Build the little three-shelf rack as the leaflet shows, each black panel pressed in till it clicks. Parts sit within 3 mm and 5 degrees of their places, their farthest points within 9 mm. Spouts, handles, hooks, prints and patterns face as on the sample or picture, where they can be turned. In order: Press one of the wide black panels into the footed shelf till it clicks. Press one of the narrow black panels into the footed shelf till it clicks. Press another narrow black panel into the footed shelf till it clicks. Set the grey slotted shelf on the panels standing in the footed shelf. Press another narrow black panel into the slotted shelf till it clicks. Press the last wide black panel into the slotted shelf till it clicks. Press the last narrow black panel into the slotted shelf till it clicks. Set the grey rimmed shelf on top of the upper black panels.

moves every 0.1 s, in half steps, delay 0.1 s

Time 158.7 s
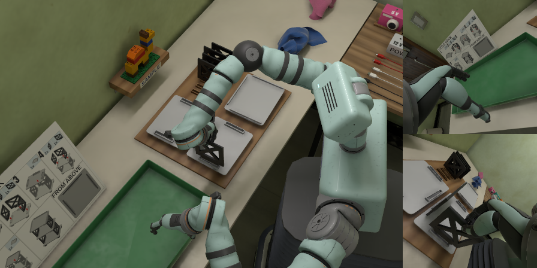C554 R508831478513599502554491584002t513533604i517547605m504548605e537760505 L485808390500600500598500479080t513510603i518411604m503410605e536795323

R506502501505500509500
R510502497505500509500
R513502495503500506500
R510502497502500504500
R508500499
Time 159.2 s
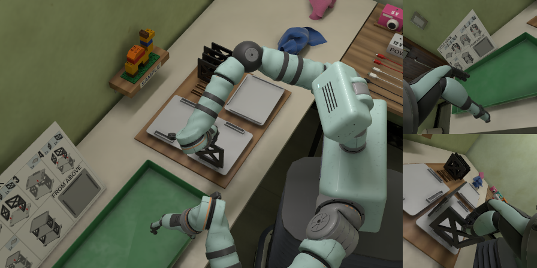C554 R509832478506600506555491583002t513533604i517547605m504548605e537760505 L485808390500600500598500479080t513510603i518411604m503410605e536795323

hold
hold
R502498502t501513495
Rt501515495i500489496m500495498
R502504502t502516494
R504510500t502517493i499488495
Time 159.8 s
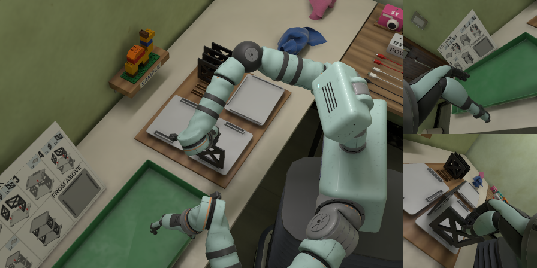C554 R510833477506600507555491583002t513533604i517547605m504548605e537761505 L485808390500600500598500479080t513510603i518411604m503410605e536795323

R504510500
R502514502
R500514504
hold
R504504504
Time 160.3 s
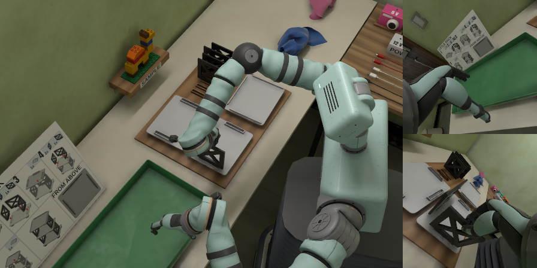C554 R510834477505600507555492583001t512533604i517547605m503548604e536762505 L485808389500600500598500479080t513510603i518411604m503410605e535795323

R504496504
hold
hold
hold
R504496502
